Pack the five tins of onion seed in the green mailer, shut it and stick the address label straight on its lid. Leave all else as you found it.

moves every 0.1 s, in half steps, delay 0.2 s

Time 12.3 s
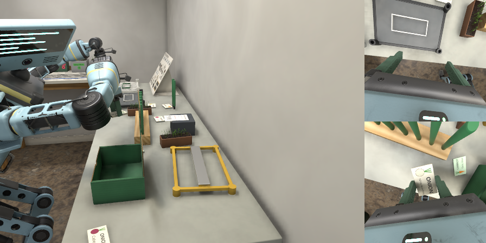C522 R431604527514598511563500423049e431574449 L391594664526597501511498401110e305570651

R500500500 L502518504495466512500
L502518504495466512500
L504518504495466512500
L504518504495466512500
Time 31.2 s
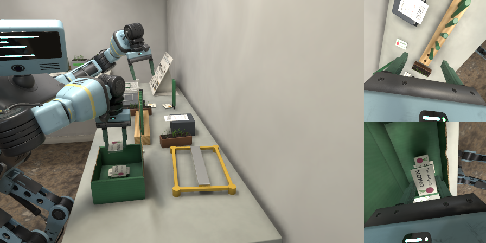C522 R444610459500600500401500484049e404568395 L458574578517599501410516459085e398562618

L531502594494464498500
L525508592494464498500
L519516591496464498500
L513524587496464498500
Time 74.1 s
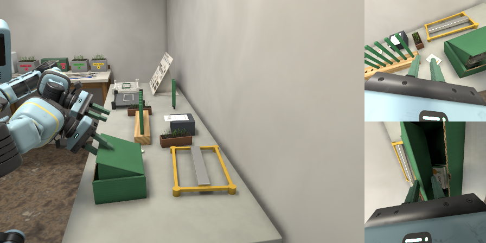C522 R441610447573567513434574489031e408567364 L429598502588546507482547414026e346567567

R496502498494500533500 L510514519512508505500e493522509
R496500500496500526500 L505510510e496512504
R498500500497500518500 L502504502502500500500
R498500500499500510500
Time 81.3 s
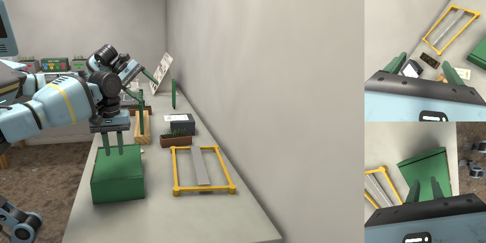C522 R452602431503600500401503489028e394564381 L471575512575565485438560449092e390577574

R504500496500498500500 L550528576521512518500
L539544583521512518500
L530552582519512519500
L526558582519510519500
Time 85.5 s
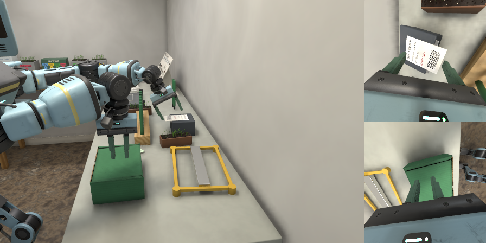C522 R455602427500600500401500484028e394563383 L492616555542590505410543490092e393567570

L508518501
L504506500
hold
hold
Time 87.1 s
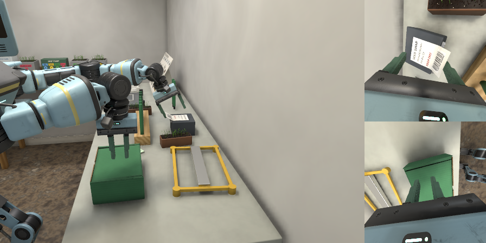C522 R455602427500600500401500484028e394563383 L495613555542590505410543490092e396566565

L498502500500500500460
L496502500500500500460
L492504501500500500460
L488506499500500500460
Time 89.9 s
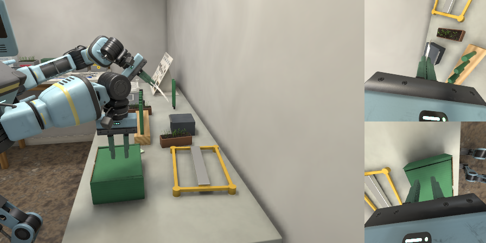C522 R455602427500600500401500484028e394563383 L471573529574566512435575491000e381552581

L470524398503498482500
L470524398501500484500
L468526398501500488500
L468526398501498490500
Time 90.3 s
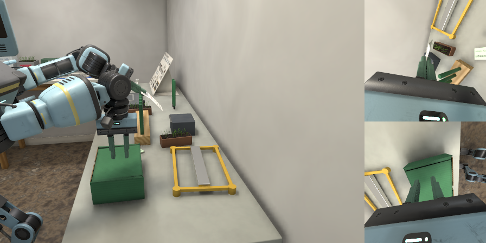C522 R455602427500600500401500484028e394563383 L464577506583554514446584491000e389551572

L468526398501498490500e543500410
L466528398501500492500e537498409
L466524400502500494500e533502401
L464526398502500496500e522484396
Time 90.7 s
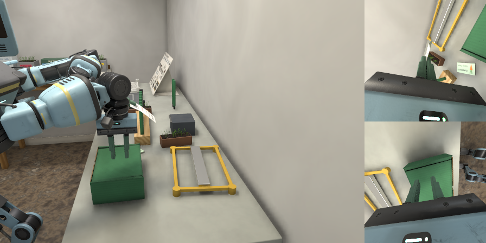C522 R455602427500600500401500484028e394563383 L457583484587547515453588491000e399552555

L464528398502500496500e509462387
L466524402502500496500e504472389
L467520406500500496500e496478392
L472522426e494488416
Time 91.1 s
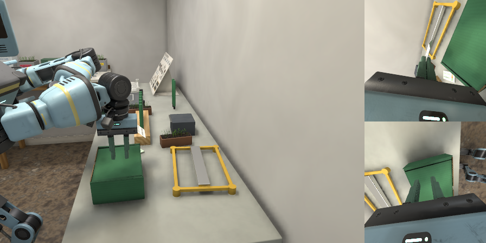C522 R455602427500600500401500484028e394563383 L450589462589544516457590493000e403548532

L482514447e493496440
L492508473500500500500e498504470
L497502490
hold
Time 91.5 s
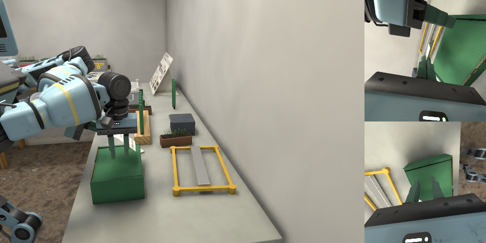C522 R455602427500600500401500484028e394563383 L444592448589542516458591492000e402545513

hold
L496520500
L492540499e499504486
L492546497e496500478
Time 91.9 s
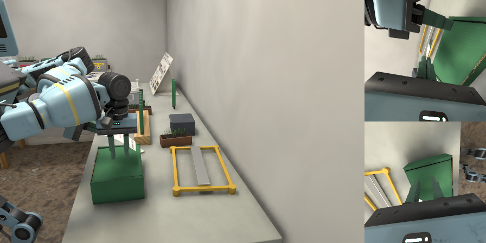C522 R455602427500600500401500484028e394563383 L444593447589542516458591492000e402546512

L494540496e499506482
L492536499
R500502504 L490532499
R499506516 L488528497
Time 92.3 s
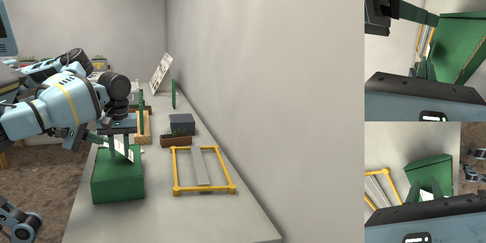C522 R455602427500600500401500484028e394563383 L442602447589542516458591492000e402547508

R497512534 L486526497
R494520555500498500500 L488528499
R491528571 L490530499
R492534575500498500500 L494530498
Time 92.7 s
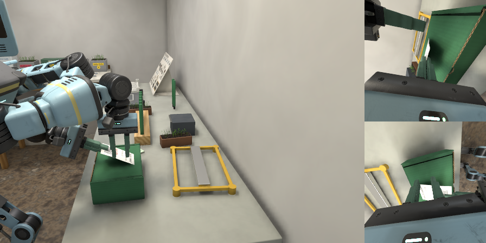C522 R455604432500600500401500484028e394564386 L440608446589542516458591492000e403551506

R491538571500498500500 L496526498
R496542546 L498516500
R498542520
R498536504
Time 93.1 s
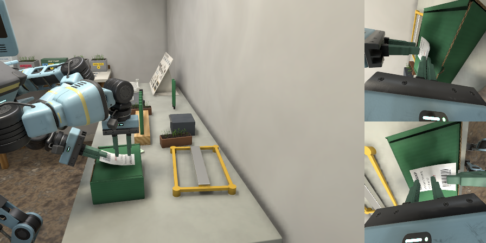C522 R453612448500600500402500482028e396567397 L438614446589543516458591492000e403555504

R500526500
R500524500 L500496500500500498500
hold
hold
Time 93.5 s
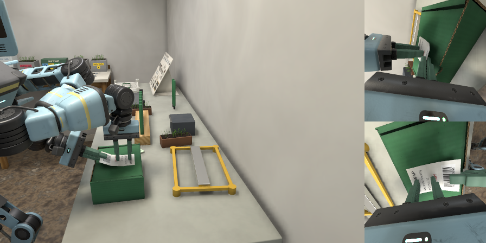C522 R453616449500600500402500482028e396570398 L438615446589543516457590492000e403556504

hold
L500490500500500496510
L500488500
hold
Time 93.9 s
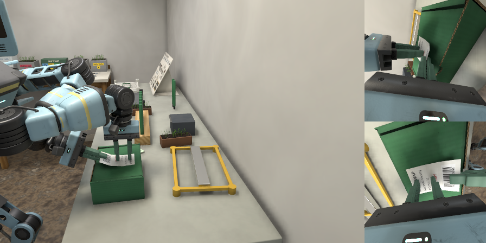C522 R453616449499600500402499482028e396570399 L438615446589543516457590492000e403556505

L492498497
L475498494e493484485
L463502493e486470471
L455500491
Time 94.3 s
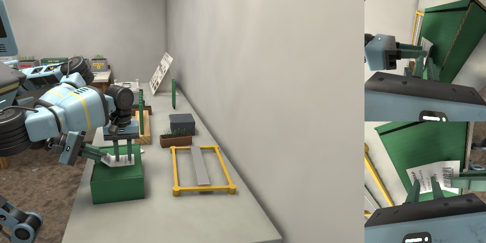C522 R453616449500600500402500482028e396570398 L437613446589542516459591492010e403555504

L449494490
L443476490e484472475
R500516500 L443456488e487472483
R498502500 L453456492e493488492
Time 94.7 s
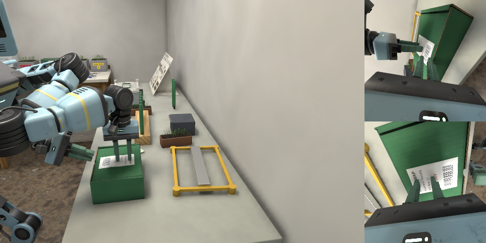C522 R453616449501600500402501482028e396570398 L426612444589542516459591492010e401551499

R494490498 L470470496e500502498
R472482496 L486482497e502506500
R451484490 L494494498e502506500
R453502490 Le500502498
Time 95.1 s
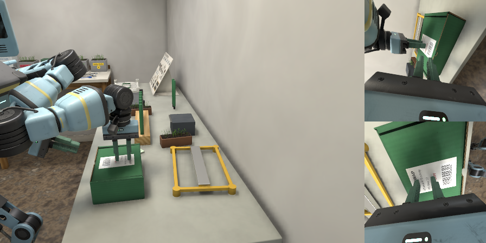C522 R452615449500600500402500482028e396570397 L418604443589542516459591492010e399547497

R467518492
R484524497
R494524498
R498518500
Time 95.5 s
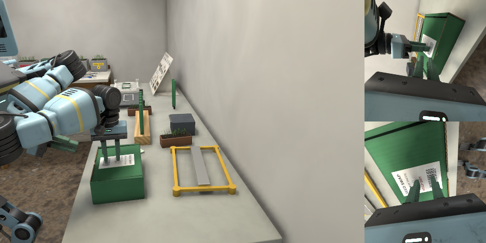C522 R443617447500600500402500482028e395571388 L417603442589542516459591492010e399548497

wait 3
L502500500
L504500500
hold
hold
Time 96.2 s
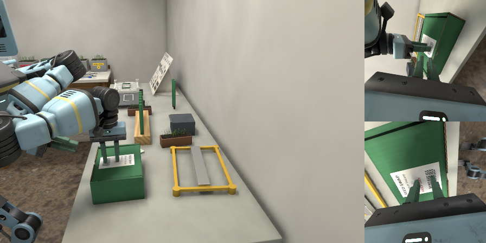C522 R443617447501600500402501482029e395572387 L417603442589542516459591492010e399548496

hold
R498494500 L500492520500500502540e497476514
R498470496 L499480544500500502540e492450531
R494440478 L497464568500500500540e484422549
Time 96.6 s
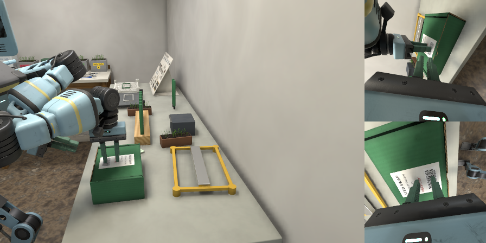C522 R443617447501600500402501482029e395572387 L417603443589542516459591492010e399548497

R488422453 L493456587500500500540e485426571
R485426429 L493454593e491446587
R481440415e476456422 L495456589
R479448411e472452422 L497466570
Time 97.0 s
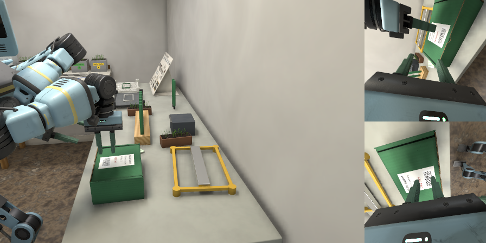C522 R441604440500600500402500482028e394566383 L416595459589542515459591493065e397534507

R480450417 L498478546
R485462437e474466452 L498488522
R491476457e482472469 L501496508
R496488478
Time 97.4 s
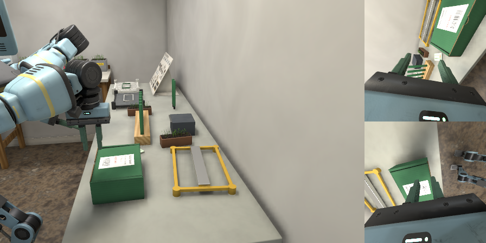C522 R436593422500600500402500482028e389558367 L416589472589542515458591492069e395527524

R497496492
hold
hold
hold
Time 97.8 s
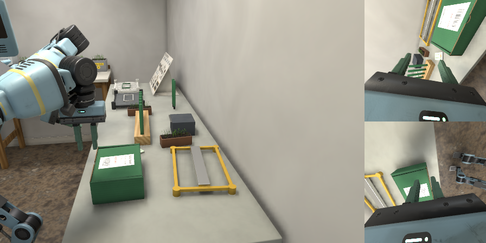C522 R435590418500600500402500482028e386554362 L416588473589542516458591493069e394527525

hold
hold
hold
hold
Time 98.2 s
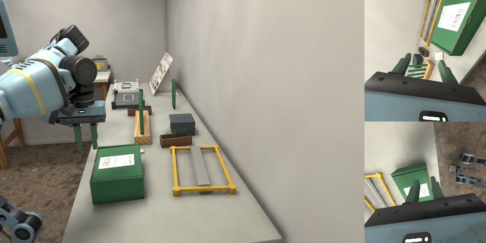C522 R435590418500600500402500482028e386554362 L416588473589542516458591493069e395527525

hold
hold
hold
hold
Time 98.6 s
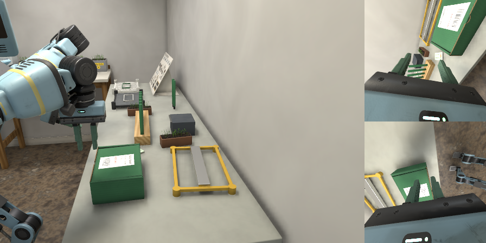C522 R435590418500600500402500482028e386554362 L416588472589542516458591493069e395527525

done
